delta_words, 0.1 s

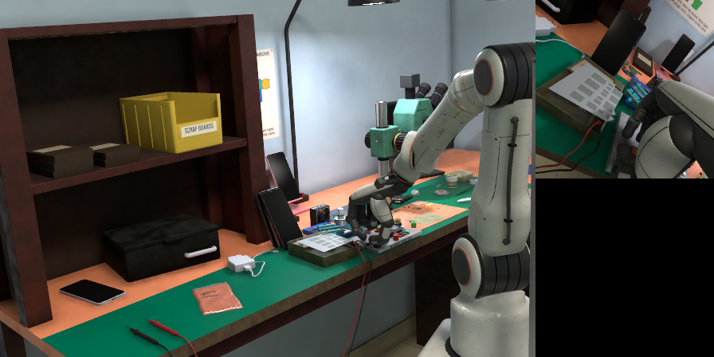R 213 541 1556, -6 100 6, -59 -8 80, 1, tips 24 50 154, 25 83 157, 9 61 106, -14 57 94, -30 55 84. Camera 560, -2 22 97, 100 8 0

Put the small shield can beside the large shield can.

R left 1 down 2 tipaway 0 close 1t500500500i500500500m500500500r499500500l500500500
